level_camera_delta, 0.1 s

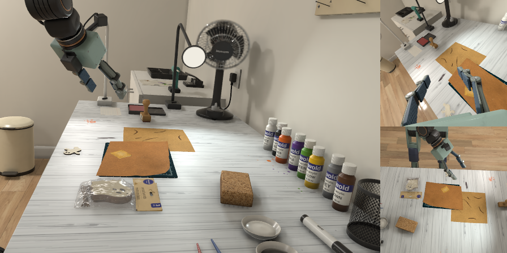R -207 160 888, 24 69 68, 93 5 -37, 83. Camera 322, 3 26 96, 100 -10 0

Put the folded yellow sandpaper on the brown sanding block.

R519514483487511507479
